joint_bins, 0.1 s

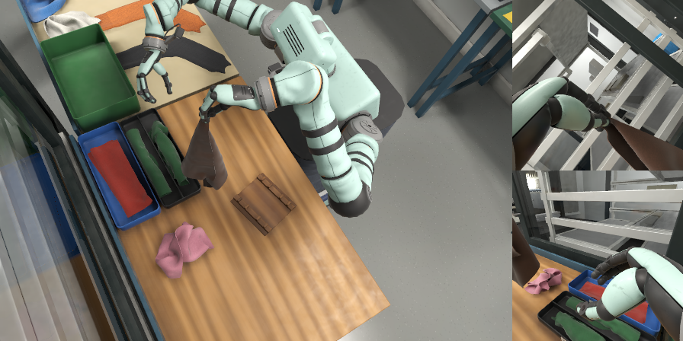R joints 99 79 -42 105 120 -60 71, 597 -115 1042, -7 74 -67, 97 21 13, 39, tips 13 14 105, 18 65 106, 4 65 106. L joints 139 66 -47 91 101 -99 68, 577 126 1271, 60 -14 -79, -74 29 -61, 0, tips 13 -37 105, 18 -42 105, 3 -35 103. Torso joints 72. Base. Camera 741 506 1938, -27 -31 -91, -87 49 8

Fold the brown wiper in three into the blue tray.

128 125 129 125 133 129 125 124 128 128 128 128 128 128 128 128 128 126 128 131 127 132 132 120 1 128 128 128 128 128 128 128 128 128 128 128 128 128
